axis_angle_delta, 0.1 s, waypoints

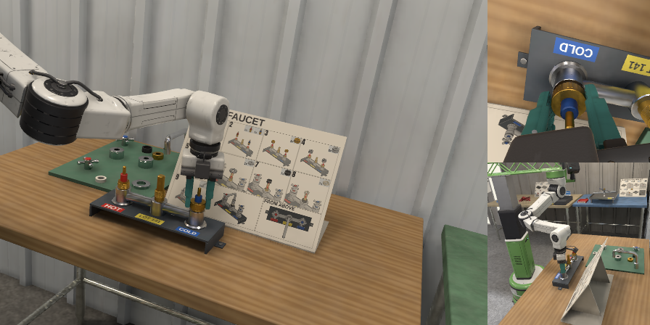R 401 -546 96, 0 0 -100, -14 99 0, 36. Base. Camera -639 -658 606, 94 2 -35, 7 -99 14

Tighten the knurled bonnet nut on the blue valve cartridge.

position: 0.1 0.0 0.0; rotation: 0.00 0.00 -1.00 5.5; gripper: 0.0
base: 0.0 0.0 0.0
